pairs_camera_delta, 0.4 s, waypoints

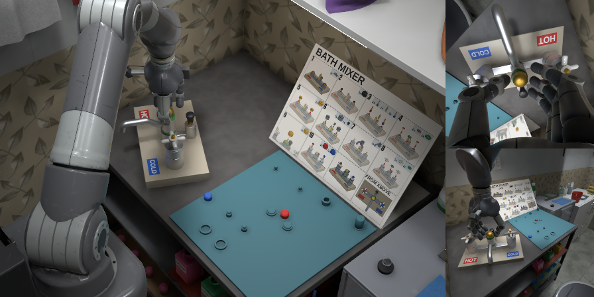R -147 -104 1812, 0 64 77, 4 -77 64, 39, tips 0 -32 176, 30 30 178, 0 31 178, -30 30 178. Base. Camera 1343, 0 -71 -71

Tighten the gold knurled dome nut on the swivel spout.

position x=+2 y=+0 z=+0 rotation rx=+0.0 ry=-23.9 rz=-23.5 grip=+1 thumb thumb_x=+0 thumb_y=+0 thumb_z=+0 index index_x=+0 index_y=+0 index_z=+0 middle middle_x=+0 middle_y=+0 middle_z=+0 ring ring_x=+0 ring_y=+0 ring_z=+0 | base forward=+0 left=+0 turn_left=+0.0
